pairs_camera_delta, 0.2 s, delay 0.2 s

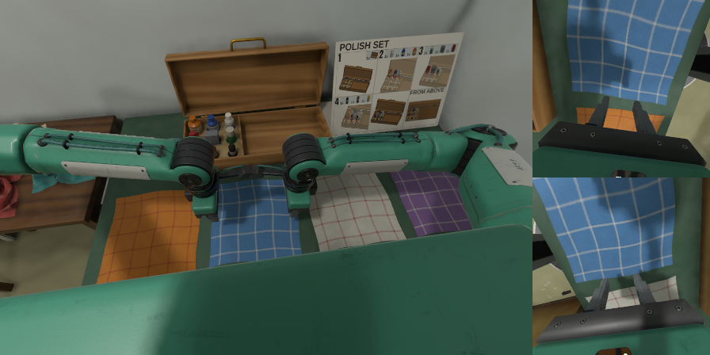R 70 72 612, 0 53 85, -5 -85 53, 45. L -135 82 597, -1 53 85, 7 84 -53, 44. Base. Head -8 58. Camera 1413, 0 -53 -85

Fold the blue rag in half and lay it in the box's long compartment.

R: position x=+0 y=+14 z=+21 rotation rx=-0.1 ry=-0.3 rz=-0.4 | L: position x=+0 y=+18 z=+27 rotation rx=+0.1 ry=+0.0 rz=-0.1 | base forward=+0 left=+0 turn_left=+0.0 | head pan=-0.1 tilt=+0.0
